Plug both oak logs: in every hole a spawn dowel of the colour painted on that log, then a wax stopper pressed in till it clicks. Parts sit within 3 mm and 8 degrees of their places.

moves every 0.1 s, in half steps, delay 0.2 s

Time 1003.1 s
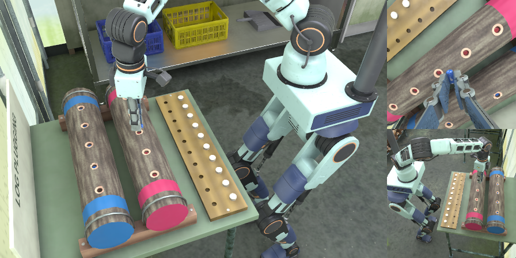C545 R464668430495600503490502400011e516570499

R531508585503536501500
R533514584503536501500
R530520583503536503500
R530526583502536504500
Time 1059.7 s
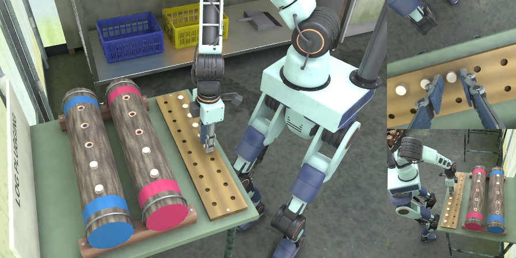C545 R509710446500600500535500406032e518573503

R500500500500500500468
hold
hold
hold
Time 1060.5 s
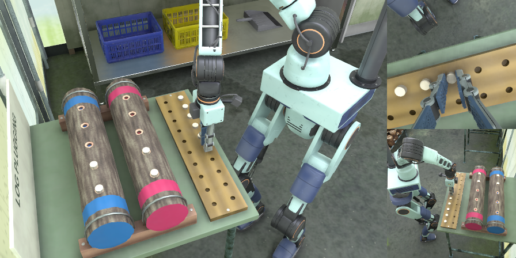C545 R509710446500600500535500406018e518573503

R500486500
R500468500
R496444500
R485424495
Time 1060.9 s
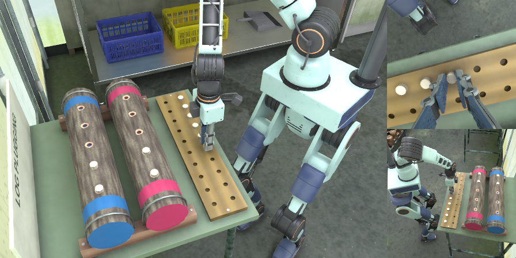C545 R509707446500600500535500406018e520571504

R466414490
R447414483
R430426477
R416438474
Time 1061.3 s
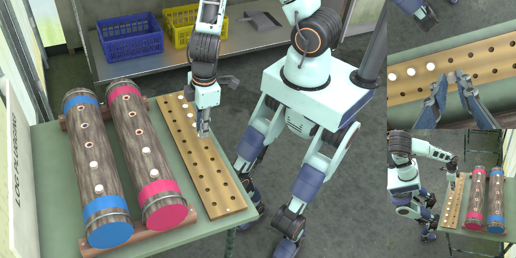C545 R502689444500600500535500406018e529565509

R406450472
R403462469
R400470468
R396476469
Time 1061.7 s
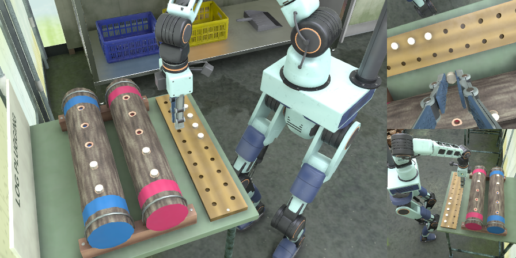C545 R483677438501600500536500407018e523569506

R396482469
R396486469
R396490469
R396494467
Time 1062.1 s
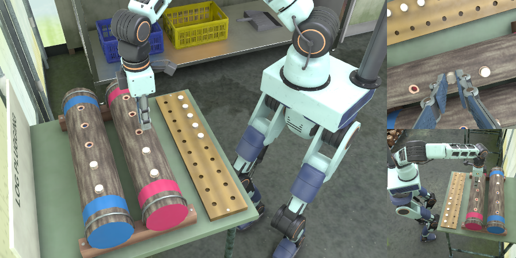C545 R460673431501600500536500407018e512578498

R396500469
R402506471
R416514474
R433520478
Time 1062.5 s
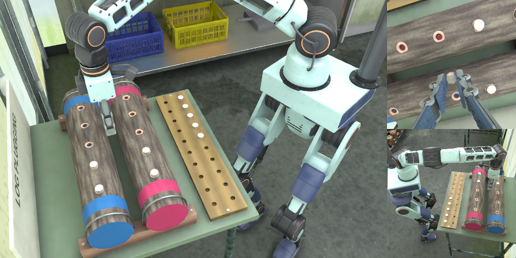C545 R438673424501600500536500407018e501591485

R458522487
R479522496
hold
R498504501
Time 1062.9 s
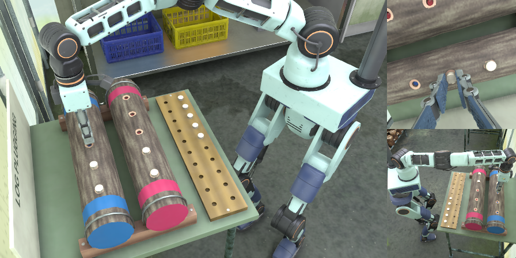C545 R428677421500600500536500407018e497600476

hold
hold
R499506498
R499512498
R500514500
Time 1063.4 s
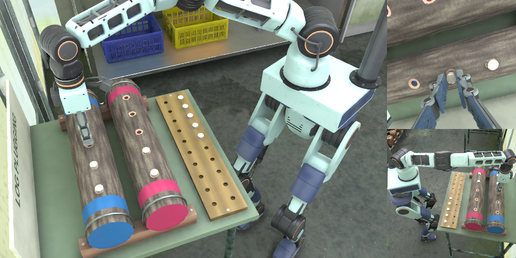C545 R428678421500600500536500407018e497600476

R500516500
R500518500
R500522500
R500528500
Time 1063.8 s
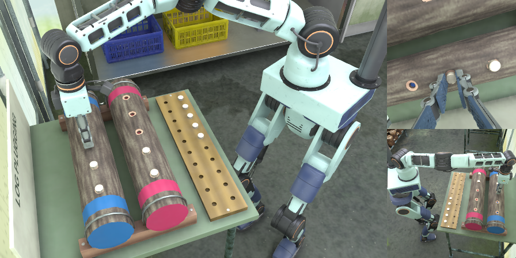C545 R428681421500600500536500407018e496601476

R500534500
R499536498
hold
R499524498
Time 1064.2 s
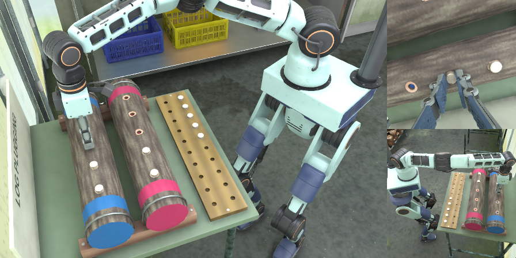C545 R428681421499600500535500407018e496602476

R500512500
R500504500
R500498500
hold
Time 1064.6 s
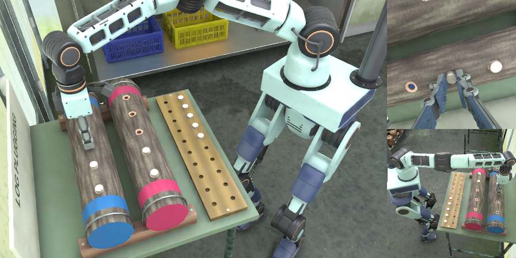C545 R428681421499600500536500407018e496601476

hold
R500496500500500500511
hold
R500498500
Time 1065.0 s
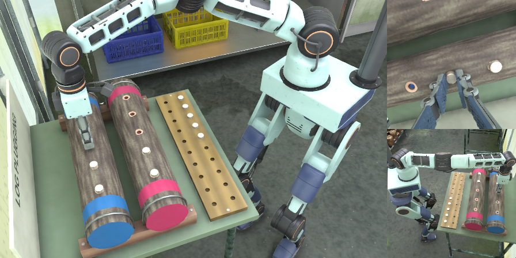C545 R428681421500600500536500407018e496601477

hold
R502496499499500498503
R505482502
R522474511
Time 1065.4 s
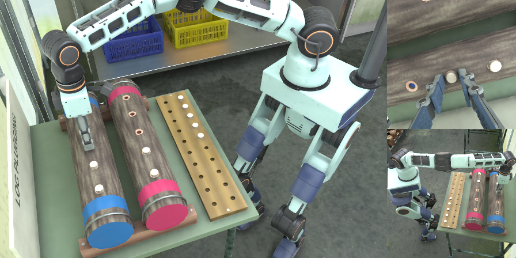C545 R428681421500600500536500407031e496601476

R546472522
R571478536
R589488541500500500500
R596496545
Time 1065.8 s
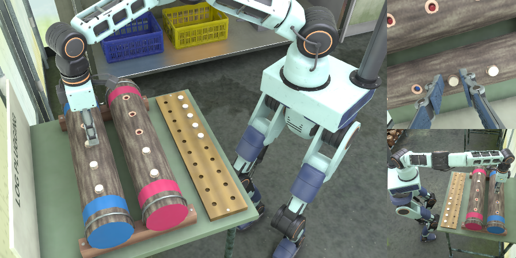C545 R435676425500600500536500407032e501592486

R597504546
R595508547
R594512545
R596514545
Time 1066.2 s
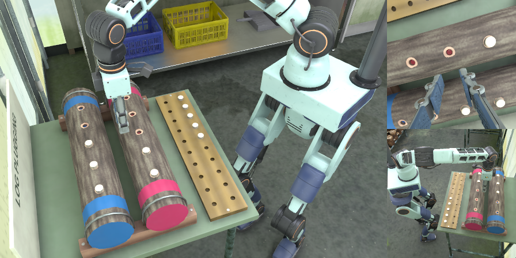C545 R456675435499600500536500407032e512579502

R596518543
R594522543501500497500
R592528544
R589536543
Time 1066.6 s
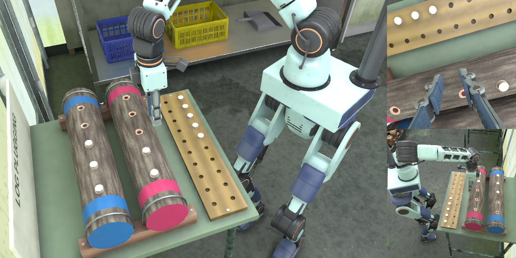C545 R477678444499600500536500407032e525570511

R584546541
R575558536
R562570529
R545574520
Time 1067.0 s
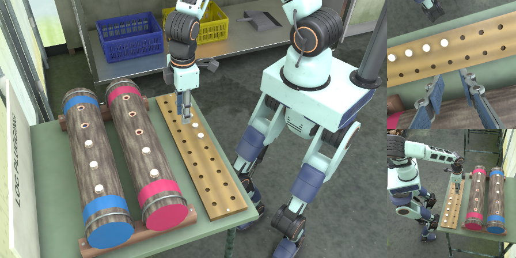C545 R496687454499600500536500407032e533566516

R526568511
R511554506
R503538503
R501522502
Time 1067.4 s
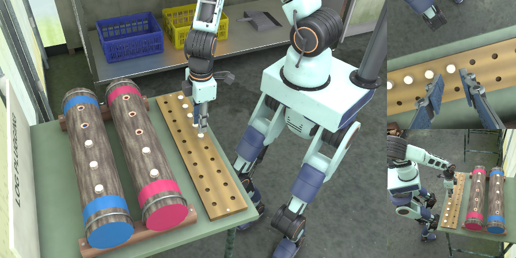C545 R505702458500600500536500407032e527569514

R500508500
hold
hold
R500508500
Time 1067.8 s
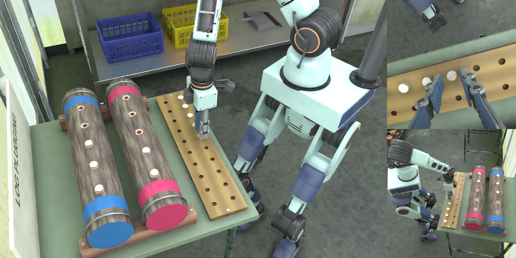C545 R505707458500600500536500407032e525571513

R500516500
R497518499
R498512501
R500506500
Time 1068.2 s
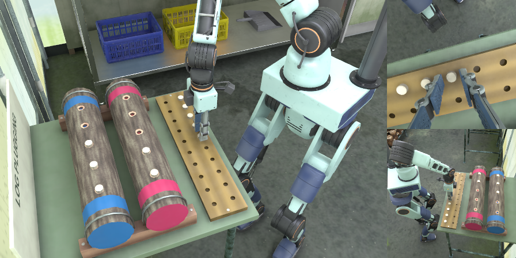C545 R505709458500600500536500407032e523573513

hold
R500500500
R501500502500500500468
hold
R500500500
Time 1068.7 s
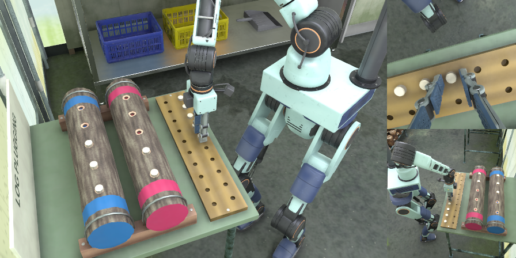C545 R505710458500600500535500407032e522573513

hold
hold
hold
hold
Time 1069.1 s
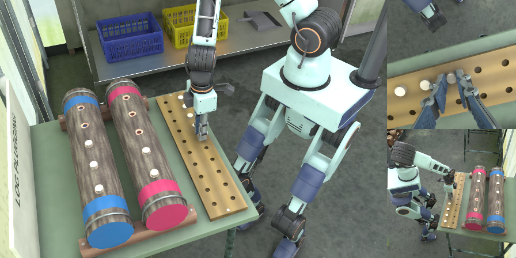C545 R505710458500600500535500406019e522573513

hold
R500486500
R497470499
R487450495
